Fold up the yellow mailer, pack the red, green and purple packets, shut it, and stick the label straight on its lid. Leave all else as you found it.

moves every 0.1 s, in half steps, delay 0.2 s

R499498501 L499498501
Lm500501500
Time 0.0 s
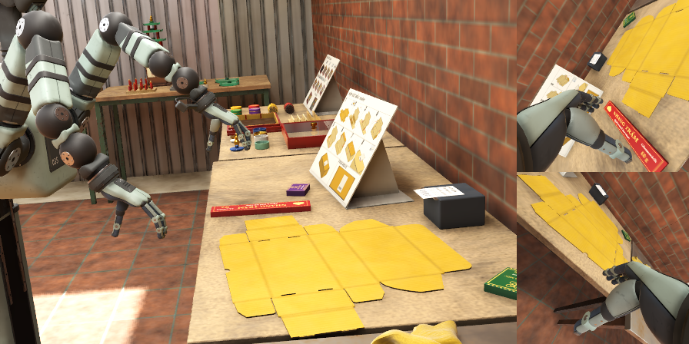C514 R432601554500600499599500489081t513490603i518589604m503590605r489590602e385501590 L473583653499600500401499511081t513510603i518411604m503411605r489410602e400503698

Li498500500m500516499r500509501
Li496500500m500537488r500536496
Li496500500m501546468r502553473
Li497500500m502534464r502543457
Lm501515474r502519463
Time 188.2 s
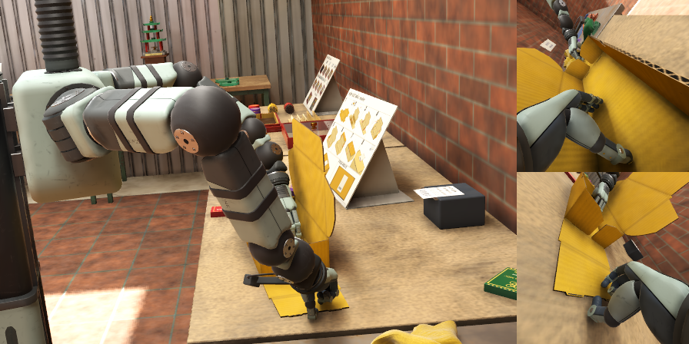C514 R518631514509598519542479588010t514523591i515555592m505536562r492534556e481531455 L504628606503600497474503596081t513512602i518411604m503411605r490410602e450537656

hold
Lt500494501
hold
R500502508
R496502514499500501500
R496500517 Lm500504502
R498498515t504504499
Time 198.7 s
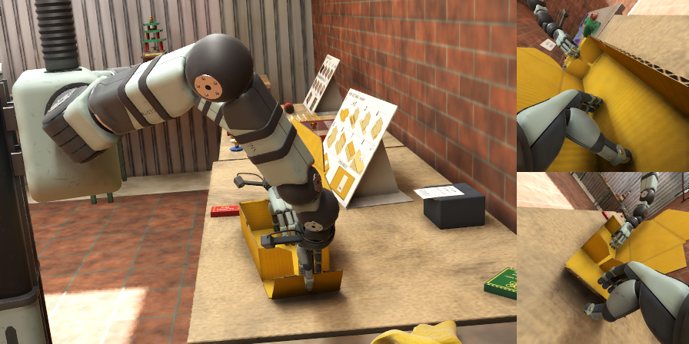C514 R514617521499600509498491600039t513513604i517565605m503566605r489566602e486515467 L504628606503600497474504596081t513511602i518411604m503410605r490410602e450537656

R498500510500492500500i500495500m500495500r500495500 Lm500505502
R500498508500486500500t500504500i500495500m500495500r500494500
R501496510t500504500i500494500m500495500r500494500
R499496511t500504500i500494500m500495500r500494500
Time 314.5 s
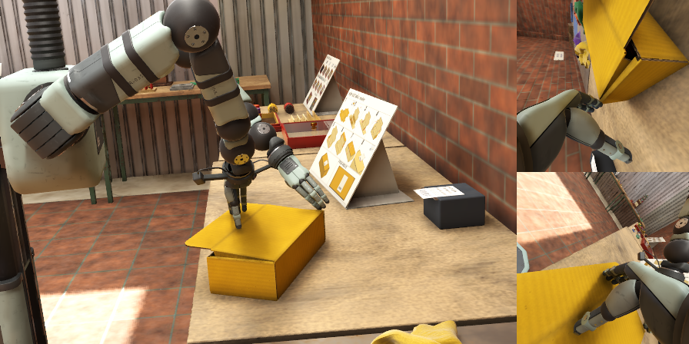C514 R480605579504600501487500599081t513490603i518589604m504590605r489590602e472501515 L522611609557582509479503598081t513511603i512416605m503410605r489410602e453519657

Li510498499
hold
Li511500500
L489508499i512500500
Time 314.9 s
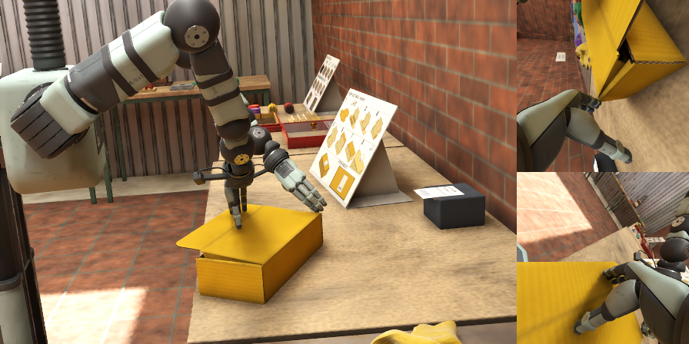C514 R480605579504600501487500599081t513490603i518589604m504590605r489590602e472501515 L521611608558581509479504598081t513511603i513412604m503410605r489410603e453519657

Rm500499501 L489480502i513500500
L486454499505502509500i510500500
L478452482500502518500i506498499
Rm499498500 L469470466496504528500i498496499
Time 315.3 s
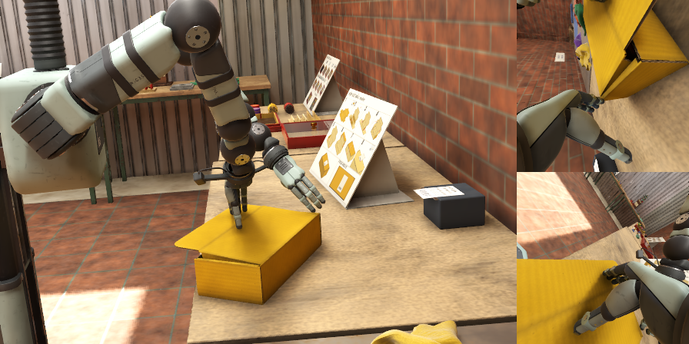C514 R481606579503600501487500599081t513490603i518589604m504591605r489590602e472501515 L520609608556582509480503598081t513511603i522414605m503410605r489410603e452517657

L465486461494504532500i495496499
L464492460493502534500i494496499
L464494460493502534500
L465494459494502532500
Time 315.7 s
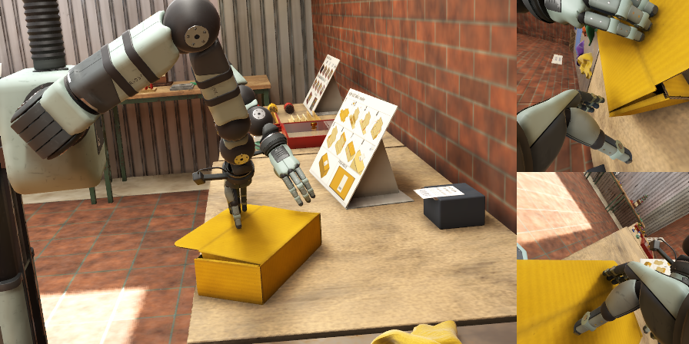C514 R480605579504600501487500599081t513490603i518589604m503590605r489590602e472501515 L514603602541591506482502598081t513511603i522412605m503410605r489410603e451509654

L465496459495502534500
L466500463494504532500e512516486
L471516467493502528500e516530491
L477528475495502521500e519536488
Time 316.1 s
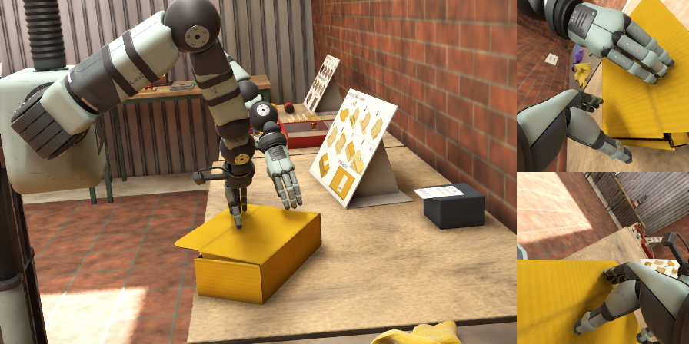C514 R480605579504600501487500599081t513490603i518589604m503590605r489590602e472501515 L505602592514599501483502598081t513511603i518412605m503410605r489410603e452508650

L487528485497502511500
R499496496500502500500m500499501 L493522495
R500484476500514500500 L497518500
R501476456501526501500 L497518500
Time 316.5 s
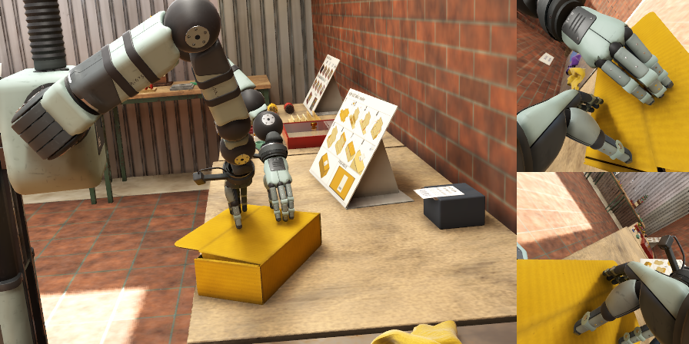C514 R481605579503600501487500599081t513490603i518589604m503589605r489590602e472501515 L501608588501600497484503599081t512511603i518412605m503410605r489410603e455514648

R500484443501532501500m500501500 L497512500
R500494438501536501500m500501499
R503500435503538503500 Lt501498501
R505500437503538503500
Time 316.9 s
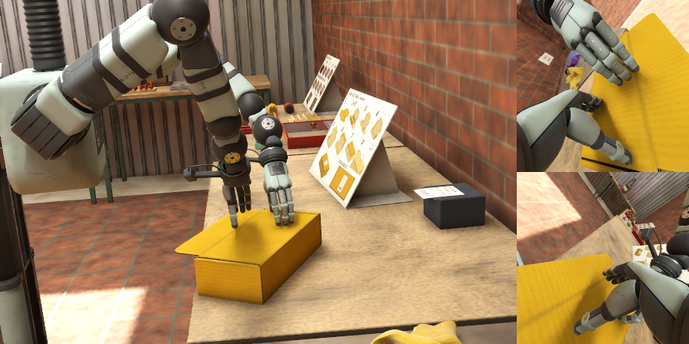C514 R481602571503600501504499600081t513490603i518589604m503589606r489590602e469497506 L501610588501600497484503599081t512512603i518412605m503411605r489410603e456516647

R505500437500538503500 Lt501497501
R503502438500536503500
R501516445501532501500e488518451 Lm500499500
R501530456501526501500e501530462 Lt501496501
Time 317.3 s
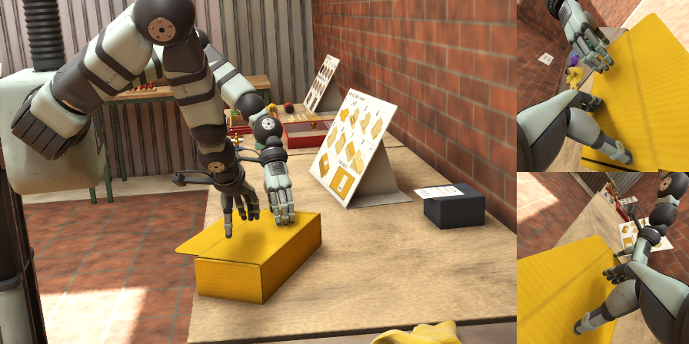C514 R482602555501600502536498593081t513490603i518589604m503590605r489590602e465496494 L501610587501600497484503599081t513512603i518412605m503411605r489410603e456516647

R501536475499514501500e512532481
R500530494e517528498
R499516501e511516503 Lt501495502m501499501
R497508500500500500500e506506503
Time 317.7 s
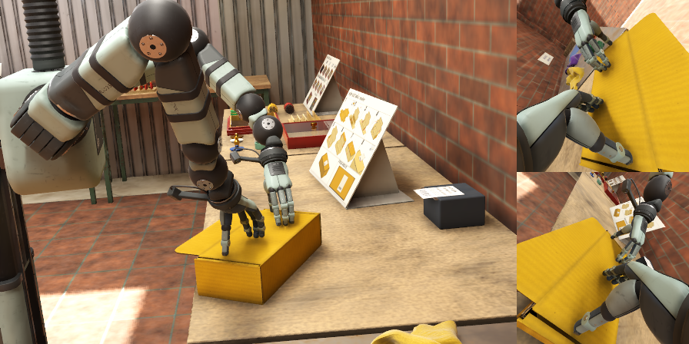C514 R483608547500600502550498587081t513490603i518589604m503590605r489590602e464502485 L501610588501600497484503599081t513512602i518412605m503411605r489410603e456516647

Lm500499501
R499506499m501500501
R500506500t501502501 L497508503501498501500
R505506506499494501500 L495508510501494501500t501495502m500499500
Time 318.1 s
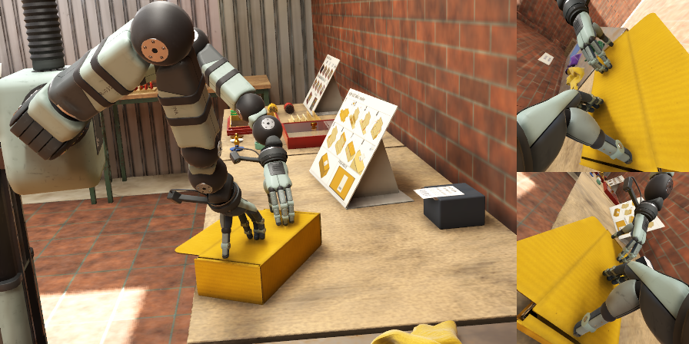C514 R483609547501600503550497587081t512488603i518589604m503589605r489590602e465503485 L501609588502600497484503599081t513511603i518412605m503410606r489410603e456516647

R512506511499488501500m501501501 L495508518501490501500
R519508515499484501500t500503501 L494508527499484501500
R524508521499480501500m500505501 L493508534499480501500t503500501m500501500
R526508525497478500500t499503501m499506500 L492510542499478501500t505503500
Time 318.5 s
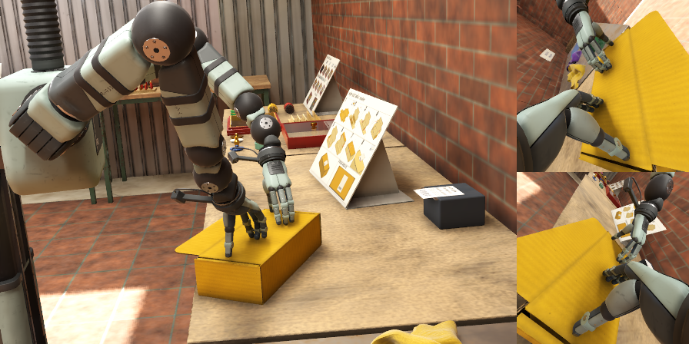C514 R485609548501600503545496589081t514488603i518589604m504586605r489590602e465503486 L501609589501600498479503598081t510506604i518412605m503409606r489410603e456515648

R528508528497476500500t499504501m499506500 L492512545499476501500t505506499m500501500
R532508530497474503500t498504501m499506500 L491510543499474501500t505507499
R534506531497474503500m499504500 L489508542499474501500t504507498
R532506530497474500500t498504501 L490508539500474500500m500502500
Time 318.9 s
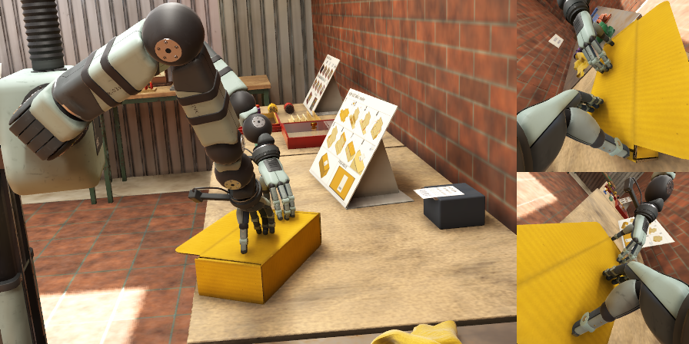C514 R491609553501600504530496595081t514488603i518589604m504590605r489590602e468504491 L500609597501600498462502593081t512506605i518412605m504409605r489410603e453514654

R532508533497474500500t498504501 L491506538500474500500t500503499m499504501
R532506533499474501500m499501500 L491506538500474500500t498500500m499506501
R531506531499476501500t498504501 L492504536500474500500t497499500m499507501
R527506530499478501500m499500500 L494504532501478501500m499508501
